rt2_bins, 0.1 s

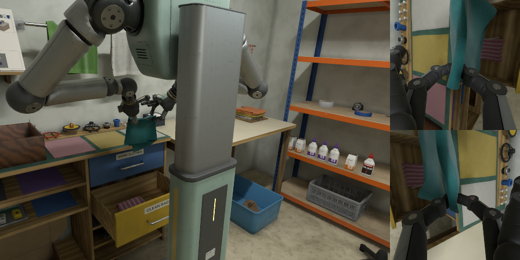R 402 -136 958, 55 32 -77, 81 -1 58, 0, tips 0 -11 144, 23 88 140, 0 7 145, -23 88 141. L 398 -18 957, 53 -37 -76, -82 1 -57, 1, tips 0 10 144, 23 -77 145, 0 -9 146, -23 -87 141. Base. Camera -671 562 1286, 70 -65 -29, -66 -75 6

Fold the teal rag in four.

0 128 128 128 127 128 128 255 128 128 128 128 128 128 128 128 128 128 128 128 128 128 128 127 128 128 255 128 128 128 128 128 128 128 128 128 128 128 128 130 119 125
